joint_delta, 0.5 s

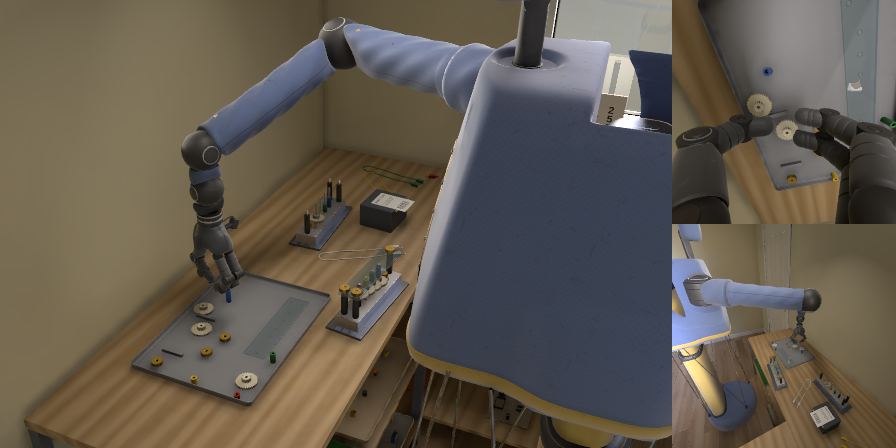R joints 89 35 -114 97 -66 -4 -9, 752 -201 105, 0 0 -100, -94 34 0, 23, tips 0 -23 159, 15 22 160, -15 22 160. Torso joints 847. Base. Camera -69 1045 1127, 32 -80 -50, -93 -38 1

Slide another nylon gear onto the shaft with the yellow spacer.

R456434489444536480508501t500499500i500499500m500500500 B500500500
